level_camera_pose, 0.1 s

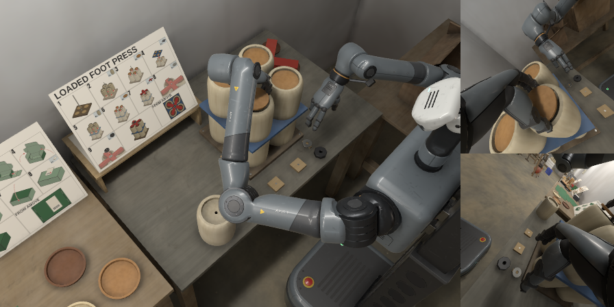R 314 1202 909, 0 100 1, -73 1 -68, 94, tips 17 -9 123, 29 101 125, 6 103 124, -13 40 66. L 75 1059 871, 1 100 1, -74 1 -68, 80, tips 18 0 124, 28 -96 125, 6 -96 125, -14 -43 56. Base. Camera 1399, 0 84 53, 100 0 0
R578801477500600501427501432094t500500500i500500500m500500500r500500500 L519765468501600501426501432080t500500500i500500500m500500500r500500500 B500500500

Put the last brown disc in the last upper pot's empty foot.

R578799477500600501426501433096t500498499i500503499m500502500 L519765468501600501426501432065t501485501i499507501m500508500
